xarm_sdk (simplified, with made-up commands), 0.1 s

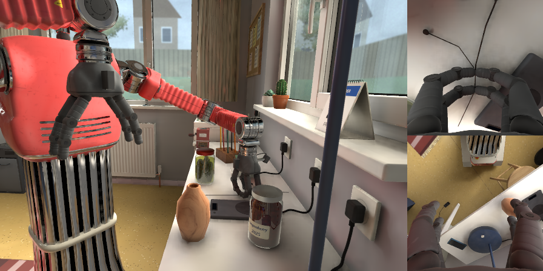R 440 -96 252, 0 0 -100, 0 100 0, 126, tips 18 -74 147, 18 74 147, -18 74 147, -18 -74 147. L 513 360 1, 0 0 -100, 88 -47 0, 0, tips 18 7 130, 18 -7 130, -18 -7 130, -18 7 130. Camera 877 -310 363, -62 76 -20, 77 64 2
right.set_servo_cartesian([440.1, -95.7, 252.5, -180.0, -0.1, 179.9])
right.set_gripper_position(850)
right.move_thumb(18.4, -73.8, 146.7)
right.move_index(18.4, 73.6, 146.7)
right.move_middle(-18.4, 73.6, 146.7)
right.move_ring(-18.4, -73.6, 146.7)
left.set_servo_cartesian([513.2, 359.9, 1.1, 179.9, 0.0, 62.2])
left.set_gripper_position(0)
left.move_thumb(18.4, 7.3, 129.8)
left.move_index(18.4, -7.0, 130.0)
left.move_middle(-18.4, -7.2, 130.3)
left.move_ring(-18.4, 7.3, 130.3)

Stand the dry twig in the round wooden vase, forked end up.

right.set_servo_cartesian([440.0, -95.8, 252.6, -180.0, -0.1, 179.9])
left.set_servo_cartesian([512.9, 359.9, 13.6, 179.9, 0.0, 62.2])
left.move_thumb(18.4, 6.3, 128.8)
left.move_index(18.4, -2.7, 127.7)
left.move_middle(-18.4, -2.4, 127.7)
left.move_ring(-18.4, 2.4, 127.8)
